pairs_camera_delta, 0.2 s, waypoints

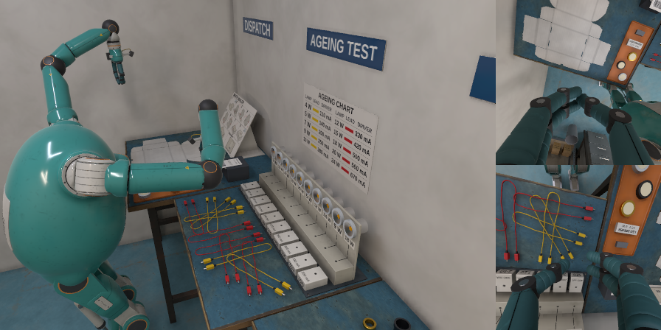R -157 -13 1397, -4 83 56, -51 -50 70, 24, tips 0 -21 145, 12 20 146, -12 20 146. L -603 -402 1635, 4 89 45, 54 36 -76, 0, tips 0 6 145, 12 -3 146, -12 -3 146. Base. Camera 824, -3 -89 -45

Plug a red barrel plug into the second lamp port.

R: position x=+60 y=+61 z=-17 rotation rx=+0.1 ry=+1.8 rz=-1.4 grip=+1 thumb thumb_x=+0 thumb_y=+0 thumb_z=+0 index index_x=+0 index_y=+0 index_z=+0 middle middle_x=+0 middle_y=+0 middle_z=+0 | L: position x=+0 y=+0 z=+0 rotation rx=+0.1 ry=+0.0 rz=+0.0 grip=+1 thumb thumb_x=+0 thumb_y=-2 thumb_z=-1 index index_x=+0 index_y=+1 index_z=-1 middle middle_x=+0 middle_y=+1 middle_z=-1 | base forward=+0 left=+0 turn_left=+0.0
